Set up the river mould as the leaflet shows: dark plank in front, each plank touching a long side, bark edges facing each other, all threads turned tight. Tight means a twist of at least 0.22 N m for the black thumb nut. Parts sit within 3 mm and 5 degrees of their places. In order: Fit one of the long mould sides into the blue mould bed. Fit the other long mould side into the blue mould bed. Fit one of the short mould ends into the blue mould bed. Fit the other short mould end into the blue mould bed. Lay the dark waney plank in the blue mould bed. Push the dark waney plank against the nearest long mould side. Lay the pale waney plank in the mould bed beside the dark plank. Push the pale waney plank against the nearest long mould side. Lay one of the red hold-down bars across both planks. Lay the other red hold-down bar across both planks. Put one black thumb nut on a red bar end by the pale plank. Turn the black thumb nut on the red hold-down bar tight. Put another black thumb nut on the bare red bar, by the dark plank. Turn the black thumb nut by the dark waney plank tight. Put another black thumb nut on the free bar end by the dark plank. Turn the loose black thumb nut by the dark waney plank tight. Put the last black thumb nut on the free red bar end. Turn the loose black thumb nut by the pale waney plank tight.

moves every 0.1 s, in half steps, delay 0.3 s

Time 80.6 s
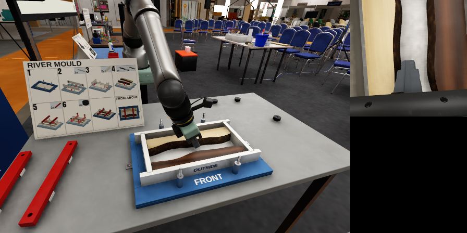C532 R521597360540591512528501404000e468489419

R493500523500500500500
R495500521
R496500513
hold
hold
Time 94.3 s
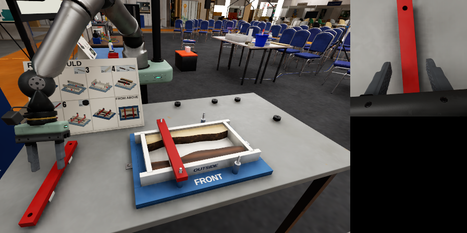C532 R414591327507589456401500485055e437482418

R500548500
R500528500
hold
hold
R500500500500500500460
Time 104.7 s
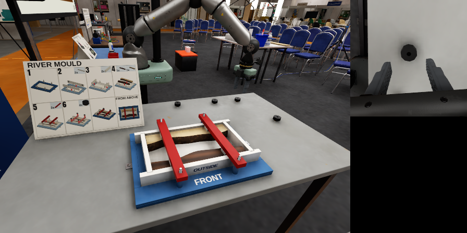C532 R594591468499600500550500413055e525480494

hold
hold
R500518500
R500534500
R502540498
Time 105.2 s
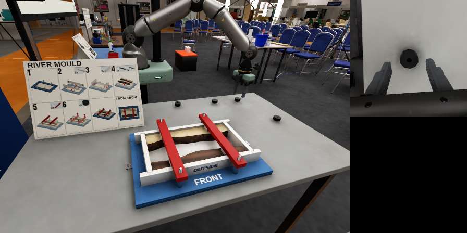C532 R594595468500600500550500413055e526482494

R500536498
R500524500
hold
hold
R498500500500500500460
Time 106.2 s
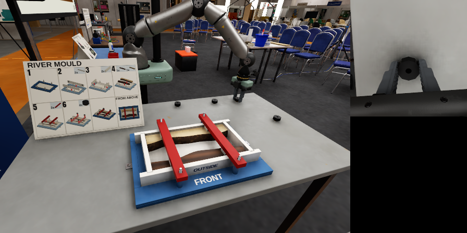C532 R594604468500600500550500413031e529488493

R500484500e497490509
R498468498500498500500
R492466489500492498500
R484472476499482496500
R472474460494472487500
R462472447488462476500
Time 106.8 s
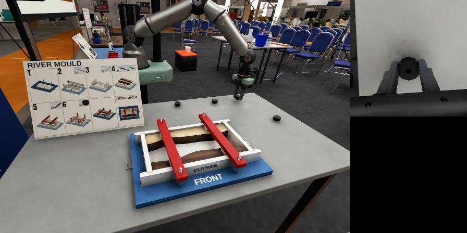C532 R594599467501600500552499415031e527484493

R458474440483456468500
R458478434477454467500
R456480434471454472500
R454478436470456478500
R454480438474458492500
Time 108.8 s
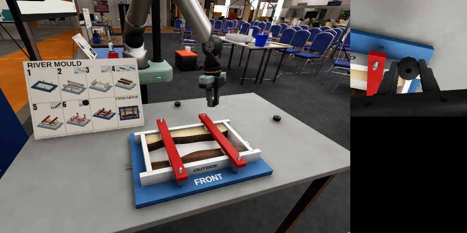C532 R540578402509599491576499565031e476460443

R479506479503482504500e473522470
R493514491e487516482
R500512498500498500500e494512487
R500506500e493508491
hold
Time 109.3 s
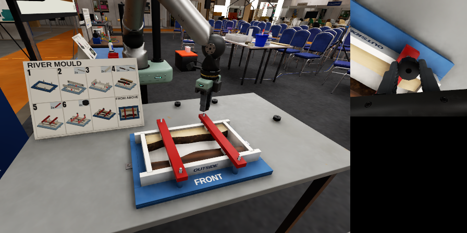C532 R532579394500600500560500580031e468468432

hold
hold
R500502500
R500506500e497506492
R500508500e492510487
R500510498e492512489
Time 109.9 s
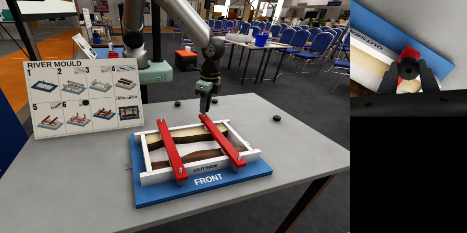C532 R532580394500600500560500580031e467469431

R500510500e497510492
R502508502
R500508500
R500510500
R500508500
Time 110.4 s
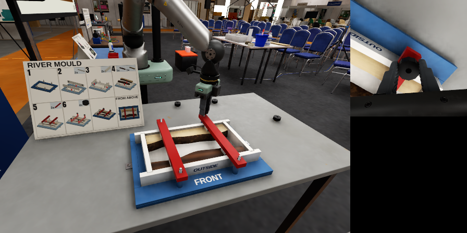C532 R532582394500600500560500580031e466472428

hold
hold
R500502500500548500500
R500500500500598500500
R500500500500616500500
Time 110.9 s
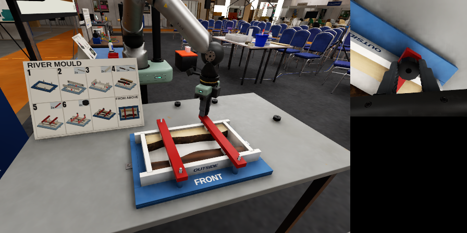C532 R532583394500600500560500580031e466472428

R500500500500618500500
R500500500500618500500
R500500500500618500500
R500500500500616500500
R500500500500616500500
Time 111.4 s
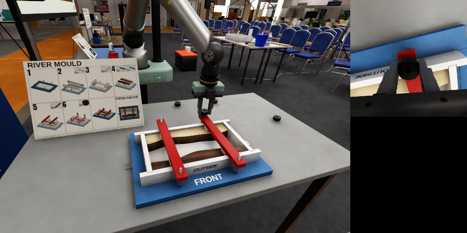C532 R532583394500600500599500489031e474468434

R500500500500618500500
R500500500500618500500
R500500500500616500500
R500500500500616500500
R500500500500618500500
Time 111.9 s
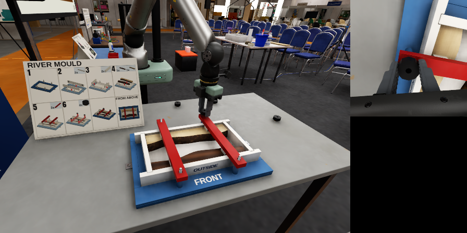C532 R532583394500600500534500406031e482465441

R500500500500618500500
R500500500500616500500e537502531
R500500500500616500500
R500500500500618500500
R500500500500618500500
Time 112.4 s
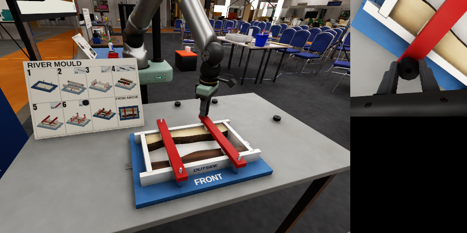C532 R532583394500600500430500428031e492465449

R500500500500616500500
R500500502500616500500
R500500500500616500500
R500500500500616500500
R500500500500618500500
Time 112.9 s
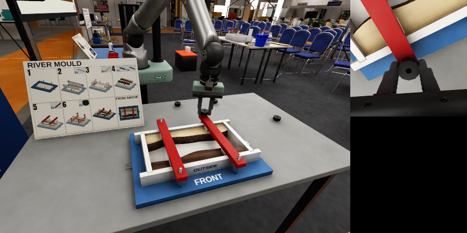C532 R532583394500600500405500532031e500467456

R500500500500618500500
R500500500500618500500e537520531
R500500500500616500500
R500500500500616500500
R500500500500618500500
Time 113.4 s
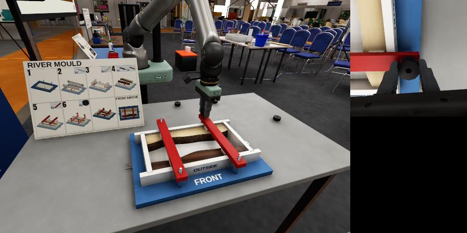C532 R532584394500600500487500599031e509471463

R500500500500618500500
R500500500500610500500
R500500500500568500500
R500500500500514500522
R500500500500454500500
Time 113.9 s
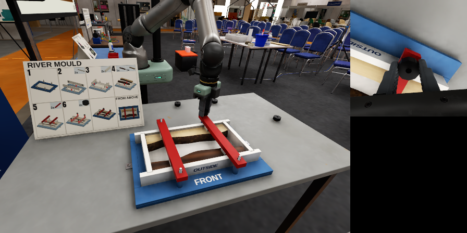C532 R532584394500600500582500557031e517477470

R500502500500406500500
R500502500500386500500e477480481
R500500500500382500500
R500500500500382500500
R500498500500382500500
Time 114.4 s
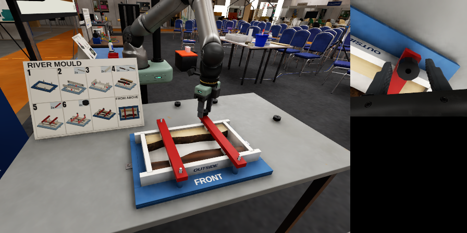C532 R532584394500600500546500589053e514475467

R500498500500384500500
R500500500500382500500
R498500500500382500500
R500500502500384500500
R500500500500384500500
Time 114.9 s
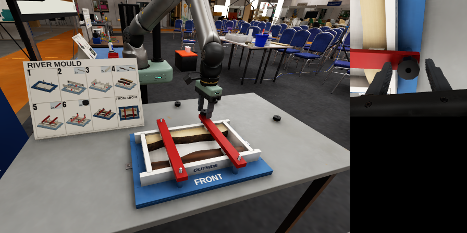C532 R532584394500600500440500580053e505469460

R500500500502382500500
R500500500500382500500
R500500500500384500500e474494478
R500500500500384500500
R500500500500382500500
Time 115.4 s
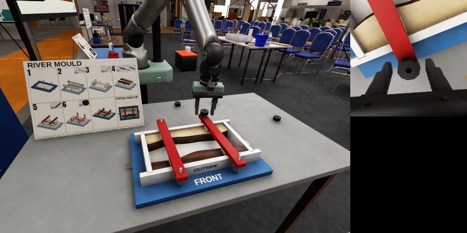C532 R532584394500600500402500480053e496466452

R498500500500382500500
R500500500500384500500
R500500500500384500500
R500500500500384500500
R500500500500382500500
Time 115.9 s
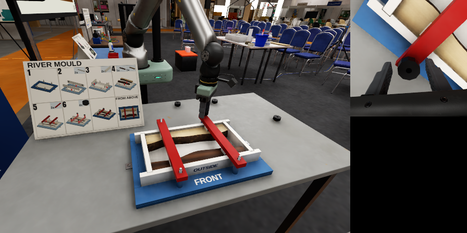C532 R532584394500600500475500403053e488465445

R500500500500382500500
R500500500500384500500
R500500500500384500500
R500500500500384500500e472510478
R500500500500382500500
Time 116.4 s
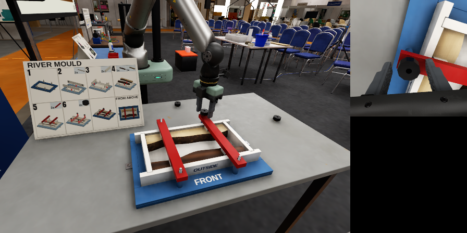C532 R532584394500600500576500436053e478466437

R500500500500382500500
R500500498500392500500
R500500500500434500500
R500500500500478498500
hold
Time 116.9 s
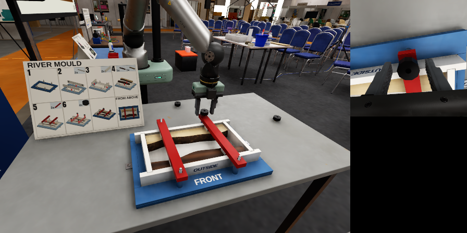C532 R532584394499600500592500539053e470470431

hold
R502500500500550500460
R502500500500600500460
R502500502500616500462
R500500500500618500500
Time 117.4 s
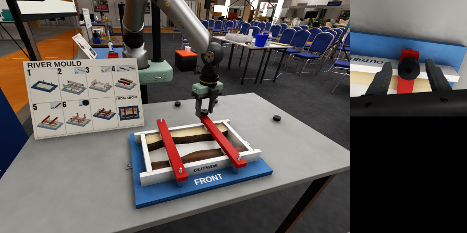C532 R532584394500600500594500534038e470470431

R500500500500618500500
R500500500500618500500
R500500502500618500500
R500500502500618500500e537492531
R500500500500616500500
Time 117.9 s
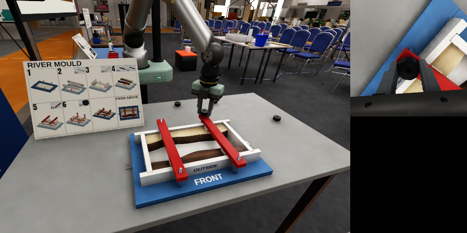C532 R532584394500600500572500430032e479466438

R500500500500616500500
R500500500500618500500
R500500500500618500500
R500500500500618500500
R500500500500616500500
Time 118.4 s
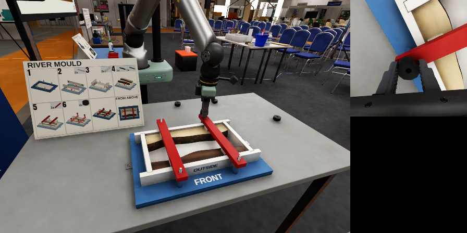C532 R532584394500600500468500405032e488465446

R500500500500616500500
R500500500500618500500
R500500500500618500500
R500500500500616500500e537512531
R500500500500616500500
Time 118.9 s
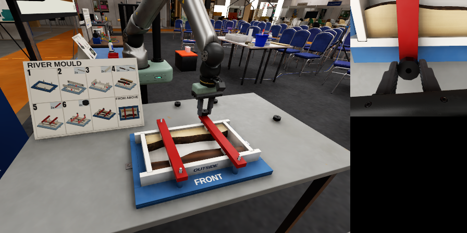C532 R532584394500600500401500488032e497466453

R500500500500618500500
R500500500500618500500
R500500500500616500500
R500500500500618500500
R500500500500618502500
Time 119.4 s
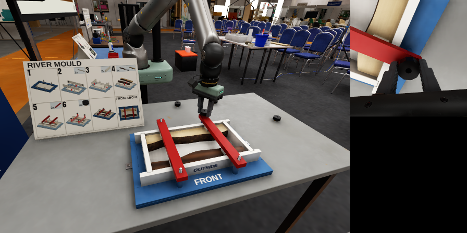C532 R532584394500600500446500584032e506470460

R500500500500616502500
R500500500500616500500
R500500500500618500500
R500500500500610500500e532528525
R500500500500566500500
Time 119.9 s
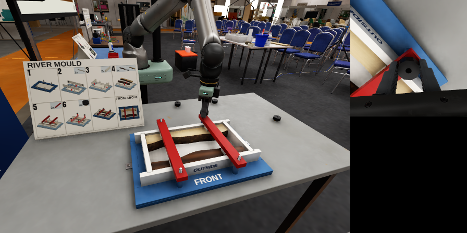C532 R532584394500600500552500586032e514475467

R500500500500516500520
R500500500500454500500
R500500500500406500500
R500500500500386500500
R500500500500382500500
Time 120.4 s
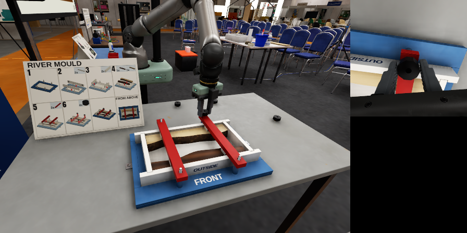C532 R532584394500600500579500561052e517478469

R500500500500382500500
R500500500500382500500
R500500500500382500500
R500498502500382500500
R500500500500382500500
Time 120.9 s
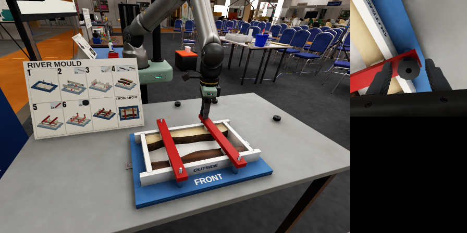C532 R532584394500600500481500598052e509471463

R500500500500382500500e472490478
R500500500500384500500
R498500502502384500500
R498500500502384500500
R500500498500384500500
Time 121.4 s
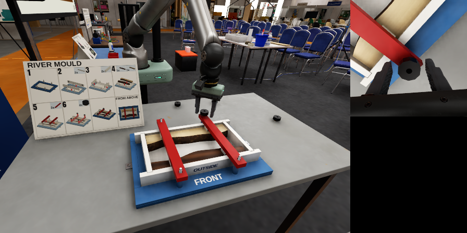C532 R532584394500600499403500525052e501467456

R502498500500382500500
R500500500500382500500
R498500500500384500500
R500500500500384500500
R500500500500384500500
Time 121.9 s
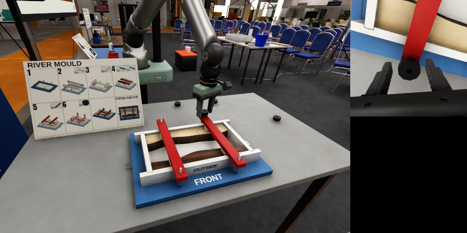C532 R532584394500600500436500423052e491465448

R500502500500384500500
R500500500500384500500
R500500500500382500500e472504476
R500500500500382500500
R500500500500384500500
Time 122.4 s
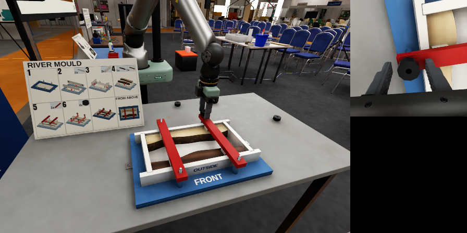C532 R532584394500600500541500409052e482466441

R500500500500384500500
R500500500500382500500
R500500500500382500500
R500500500500392500500
R500500500500434500500
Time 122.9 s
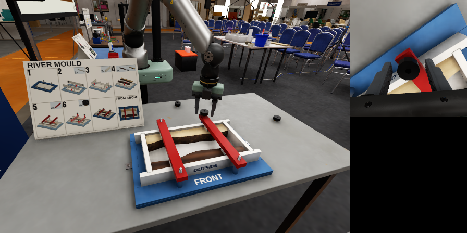C532 R532584394500600500600500498052e474468433

R500500500500478500500
hold
hold
R500502500502550500460
R500502500502600500460
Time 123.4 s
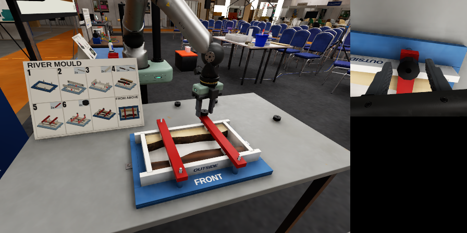C532 R532584394500600500588501548052e470471430

R502500500500618500460
R500498500498618500490
R500498500498616500490e537484533
R500498500500618500490
R500498500500618500500
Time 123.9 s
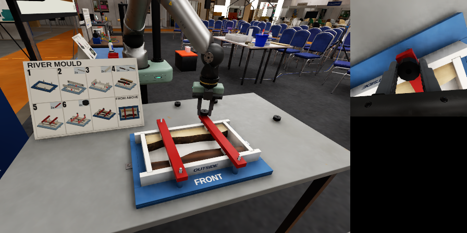C532 R532584394500600500595500468033e475468435

R500498500500618502500
R500498500500616500500
R500498500500616500500
R500498500500618502500
R500498500500618502500
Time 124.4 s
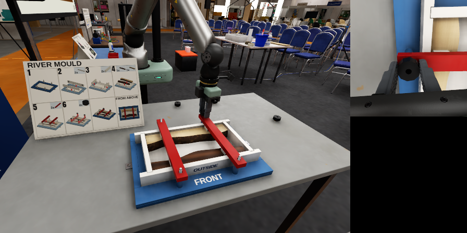C532 R532584394500600500513500401033e485466442

R500498500500618500500
R500498500500616500500e537504531
R500498500500616500500
R500498500500618500500
R500498500500618500500
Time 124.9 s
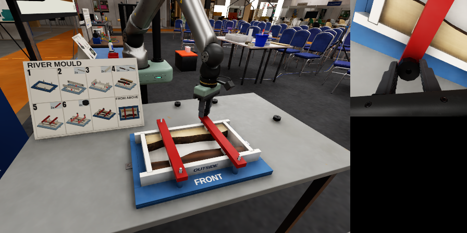C532 R532584394500600500416500446033e494466450

R500498502500618500500
R500498502500618500500
R500498500500616500500
R500498500500616500500
R500498500500618500500
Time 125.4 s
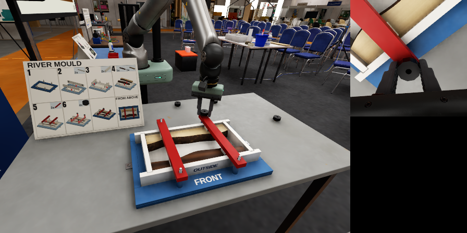C532 R532585394500600500415500552033e503468457

R500498500500618500500
R500498500500618500500e535524529
R500498500500616500500
R500498500500616502500
R500498500500618502500
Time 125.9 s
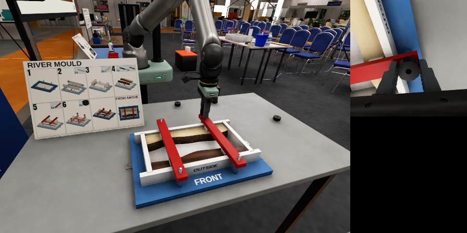C532 R532585394500600500510500599033e511473465

R500498500500610500500
R500498500500568500500
R500498500500516500519
R500498500500454500500
R500500500500404500500
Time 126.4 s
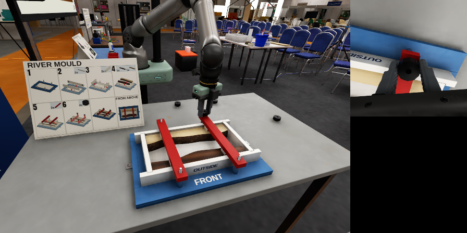C532 R532585394500600500587500549033e518479470

R500502500500384500500
R500502500500384500500e477480479
R498500500500384500500
R500500500500382500500
R500500500500382500500
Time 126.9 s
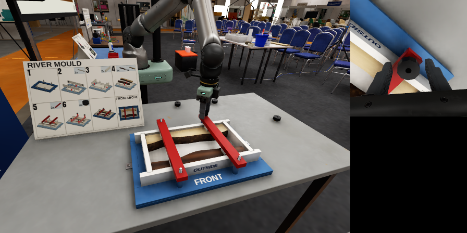C532 R532585394500600500525500597052e513474466

R500500502500382500500
R500500500500384500500
R500498500500384500500
R500500500500382500500
R500500500500384500500
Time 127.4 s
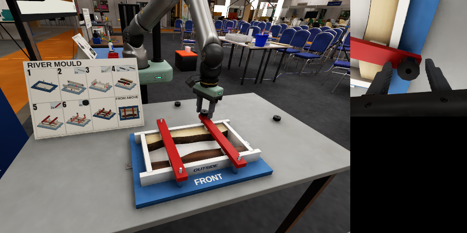C532 R532585394500600500424500565052e504469458

R500500500500384500500
R498500500500382502500e472494478
R498500500500382502500
R500500500502384500500
R500498500502384500500
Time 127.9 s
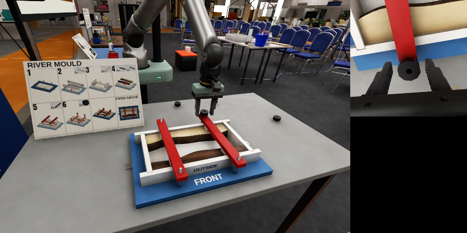C532 R532585394500600500409500459052e495466451

R500500500500384500500
R502500500500384500500
R500500500500384500500
R500500500500382500500
R500500500500382500500
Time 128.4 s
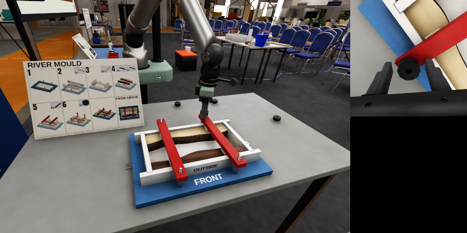C532 R532584394500600500496500400052e486466444

R500500500500384500500e472506476
R500500500500384500500
R500500500500384500500
R500502498502384500500
R500500500502384500500
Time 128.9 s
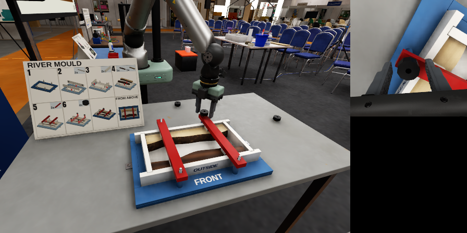C532 R532584394500600500589500454052e478467436

R500500500500382498500
R500500500500382498500
R500500500500392500500
R500500500500434500500
R500500500500478500500
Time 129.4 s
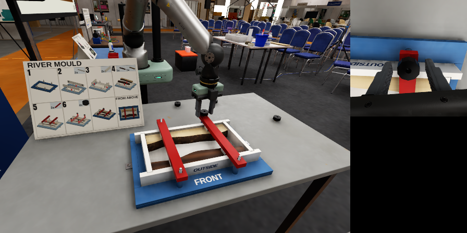C532 R532584394500600500580500559052e468472429

hold
hold
R500500500500500500460
R500500502500500500460
R500500502500500500463
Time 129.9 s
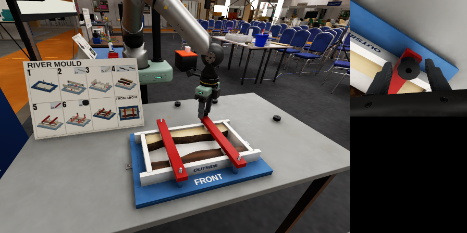C532 R532584394500600500559500581052e466473427

hold
R500500500500508500500
R500500500500548500500
R500500500500590500500e528482524
R500500500500608500500
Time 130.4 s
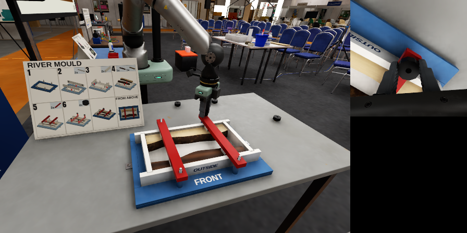C532 R532584394500600500561500579031e466473427

R500500500500610500500
R500500500500610500500
R500500500500610500500
R500500500500612500500
R500500500500612500500
